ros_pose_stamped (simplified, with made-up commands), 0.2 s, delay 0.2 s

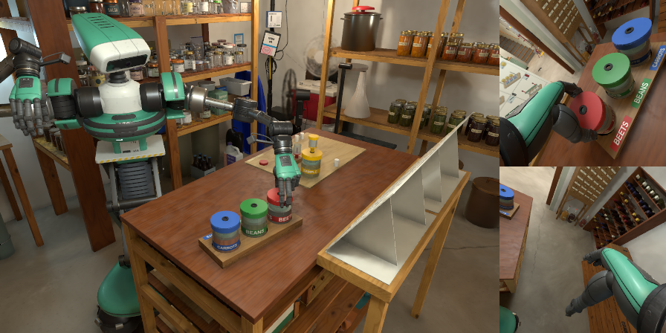R 374 -212 358, 0 0 -100, 100 0 0, 96, tips 15 -12 123, 21 106 124, 4 106 125, -13 107 122, -28 104 102. L 592 467 112, 1 0 -100, -99 17 -1, 77, tips 16 -2 125, 24 -95 125, 6 -93 125, -10 -43 56, -22 -42 51. Base. Camera 1440 76 686, -85 28 -45, 31 95 0
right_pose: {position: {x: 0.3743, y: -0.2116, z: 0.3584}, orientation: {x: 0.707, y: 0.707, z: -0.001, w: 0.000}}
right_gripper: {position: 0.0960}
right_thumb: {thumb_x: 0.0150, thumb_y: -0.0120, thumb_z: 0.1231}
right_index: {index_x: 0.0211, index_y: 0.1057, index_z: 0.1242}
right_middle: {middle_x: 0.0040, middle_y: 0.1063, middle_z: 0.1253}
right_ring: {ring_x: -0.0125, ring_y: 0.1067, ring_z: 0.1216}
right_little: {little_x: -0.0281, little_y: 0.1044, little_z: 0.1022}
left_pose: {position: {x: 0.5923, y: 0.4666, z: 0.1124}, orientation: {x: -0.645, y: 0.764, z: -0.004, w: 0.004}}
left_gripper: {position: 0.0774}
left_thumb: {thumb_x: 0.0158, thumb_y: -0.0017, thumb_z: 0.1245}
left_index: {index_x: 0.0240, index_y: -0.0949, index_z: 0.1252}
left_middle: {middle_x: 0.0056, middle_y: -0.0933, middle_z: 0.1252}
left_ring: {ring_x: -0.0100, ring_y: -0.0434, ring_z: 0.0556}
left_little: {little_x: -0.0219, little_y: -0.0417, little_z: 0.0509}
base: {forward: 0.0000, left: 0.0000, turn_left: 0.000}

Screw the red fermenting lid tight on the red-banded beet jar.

right_pose: {position: {x: 0.3753, y: -0.2110, z: 0.3580}, orientation: {x: 0.707, y: 0.707, z: -0.001, w: 0.000}}
left_pose: {position: {x: 0.5923, y: 0.4667, z: 0.1124}, orientation: {x: -0.648, y: 0.762, z: -0.004, w: 0.004}}
left_gripper: {position: 0.0823}
left_thumb: {thumb_x: 0.0160, thumb_y: 0.0012, thumb_z: 0.1245}
left_index: {index_x: 0.0242, index_y: -0.0981, index_z: 0.1253}
left_middle: {middle_x: 0.0056, middle_y: -0.0965, middle_z: 0.1253}
left_ring: {ring_x: -0.0102, ring_y: -0.0437, ring_z: 0.0554}
left_little: {little_x: -0.0215, little_y: -0.0417, little_z: 0.0509}
base: {forward: 0.0001, left: 0.0000, turn_left: 0.000}
